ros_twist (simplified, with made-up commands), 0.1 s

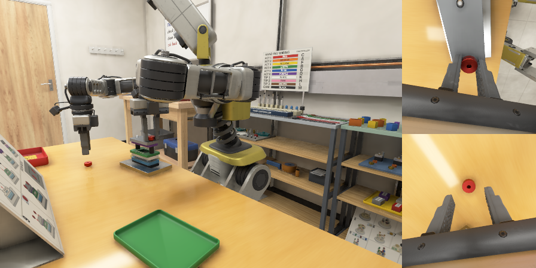R 437 -123 62, 0 0 -100, -22 -98 0, 47. L 262 28 114, 0 0 -100, -100 6 0, 24. Base. Camera 531 752 290, -52 -82 -22, -84 54 0

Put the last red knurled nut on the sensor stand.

right_twist: {linear: {x: 0.000, y: 0.000, z: 0.000}, angular: {x: 0.00, y: 0.00, z: 0.00}}
right_gripper: {position: 0.047}
left_twist: {linear: {x: 0.000, y: 0.000, z: 0.000}, angular: {x: 0.00, y: 0.00, z: 0.00}}
left_gripper: {position: 0.000}
cmd_vel: {linear: {x: 0.000, y: 0.000}, angular: {z: 0.00}}
